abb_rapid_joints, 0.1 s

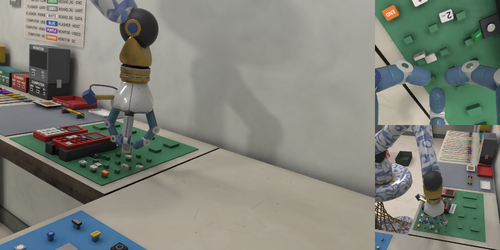R joints 3 41 -49 105 41 53 -103, 422 -281 892, 4 3 -100, 85 52 4, 18, tips 0 -17 133, 14 8 132, -15 8 133. Torso joints 520. Base. Camera -83 -678 1122, 86 45 -24, 49 -86 13
MoveAbsJ [2.9,40.8,-48.6,105.1,41.4,52.8,-102.8], vmax, fine, tool0;
g_MoveTo 17.7;
Set_thumb [0.0,-17.0,132.6];
Set_index [14.5,8.3,132.4];
Set_middle [-14.7,8.3,132.8];
Set_torso [519.6];
Set_base [0.0,0.0,0.0];

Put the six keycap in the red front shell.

MoveAbsJ [6.6,42.6,-47.2,101.7,42.1,53.4,-104.8], vmax, fine, tool0;
g_MoveTo 17.6;
Set_thumb [0.0,-16.6,133.2];
Set_index [14.4,8.2,133.0];
Set_middle [-14.1,8.3,132.6];
Set_base [0.0,0.1,0.0];
